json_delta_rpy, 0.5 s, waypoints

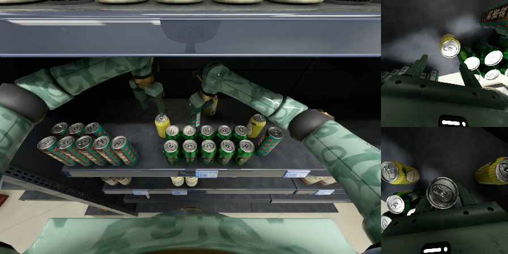R 524 -21 131, 29 28 -92, 70 -71 0, 57. L 475 151 176, 0 0 -100, -50 -87 0, 79. Base. Head 0 50. Camera 89 0 526, 64 0 -77, 0 -100 0

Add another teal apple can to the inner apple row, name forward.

{"right": {"position": {"x": -4.8, "y": 31.0, "z": -5.2}, "rotation": {"roll": 0.4, "pitch": 0.1, "yaw": 4.9}, "grip": 0.43}, "left": {"position": {"x": -0.4, "y": 0.0, "z": 0.1}}, "base": {"forward": 0.0, "left": -0.2, "turn_left": 0.0}, "head": {"pan": -0.1, "tilt": 0.0}}
